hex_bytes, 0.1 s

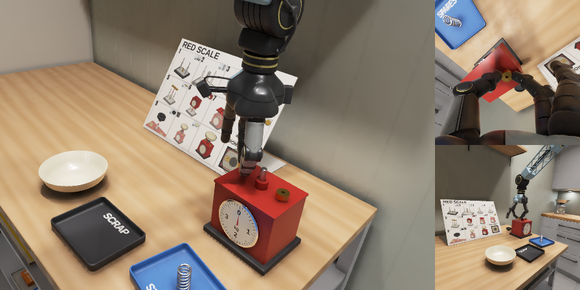R 85 346 576, 0 100 0, -5 0 100, 18, tips 0 -23 175, 30 94 176, 0 18 178, -30 95 176. Camera 514, 5 49 87, 100 -9 0

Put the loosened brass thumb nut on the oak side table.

800800800800800800FB280080080080080080080080E801800800800
